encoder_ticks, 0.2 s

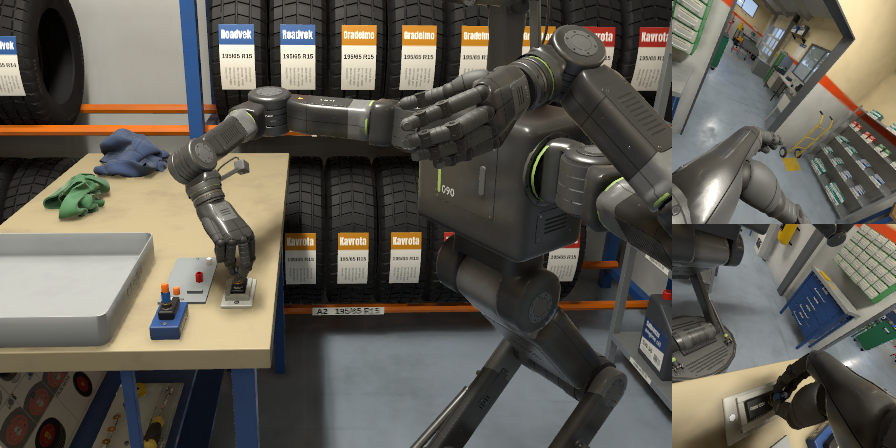R joints 97 50 -101 89 128 -69 -74, 455 -194 59, 0 -1 -100, -25 97 -1, 5, tips 14 36 124, 24 55 125, 6 56 125, -10 43 56, -22 42 51. L joints 89 67 -32 135 -121 94 -45, 422 264 436, 77 -57 -29, -58 -81 4, 96, tips 15 12 123, 21 -106 124, 4 -106 125, -13 -107 122, -28 -104 102. Torso joints 285. Base. Camera 858 811 580, -49 -79 -37, -85 52 1
3146,2618,902,3066,3500,1259,1202,5,14,36,124,24,55,125,6,56,125,-10,43,56,-22,42,51,3063,2814,1684,3585,675,3122,1538,96,15,12,123,21,-106,124,4,-106,125,-13,-107,122,-28,-104,102,285,0,0,2048

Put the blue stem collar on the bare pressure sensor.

3200,2704,825,3210,3380,1484,1554,0,16,46,121,22,50,123,6,52,123,-10,43,56,-21,41,52,3058,2816,1683,3588,672,3119,1540,96,15,12,123,21,-106,124,4,-106,125,-13,-107,122,-28,-104,102,287,0,0,2048
